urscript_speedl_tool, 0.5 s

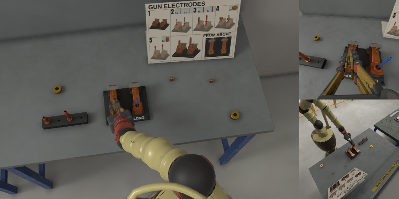R -152 1293 521, -27 64 72, 94 1 34, 4. Camera 1428, 0 92 39, 100 0 0

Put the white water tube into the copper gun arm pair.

speedl(in_tool([-0.019, 0.000, 0.016, 0.00, 0.00, 0.00]), a=5)
rq_move(255)
